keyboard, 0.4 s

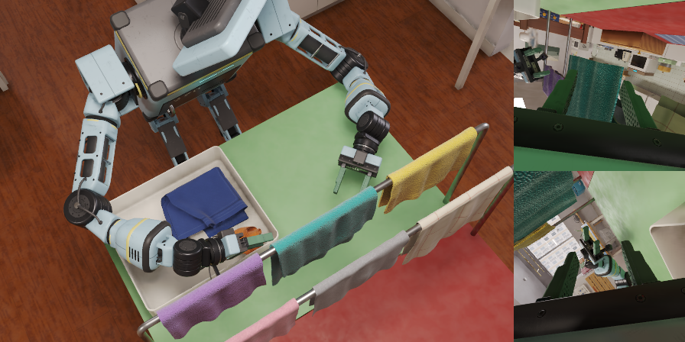R -46 1400 575, 87 35 34, -42 90 14, 55. L 186 1434 723, -39 22 -90, 92 -1 -40, 55. Base. Camera 2372, -4 87 49, 100 4 0

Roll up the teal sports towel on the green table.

R> a4 f6 s37 i31 e14 j3
